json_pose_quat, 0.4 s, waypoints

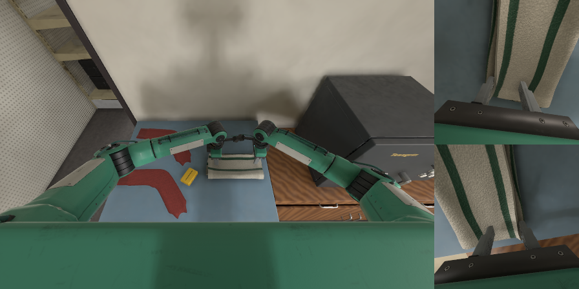R 555 -198 859, 0 0 -100, 100 -3 0, 49. L 550 2 857, -1 0 -100, -100 2 1, 48. Base. Head 0 54. Camera 129 -1 1569, 58 0 -81, 0 -100 0
{"right": {"position": [0.555, -0.198, 0.859], "rotation": [0.002, 0.716, 0.698, -0.001], "gripper": 0.049}, "left": {"position": [0.550, 0.002, 0.857], "rotation": [0.005, 0.701, -0.713, -0.003], "gripper": 0.048}, "base": [0.000, 0.000, 0.000], "head": [0.000, 0.948]}

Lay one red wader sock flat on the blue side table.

{"right": {"position": [0.574, -0.184, 0.896], "rotation": [0.004, 0.746, 0.666, -0.001], "gripper": 0.050}, "left": {"position": [0.578, 0.015, 0.893], "rotation": [0.001, 0.701, -0.714, -0.001], "gripper": 0.050}}
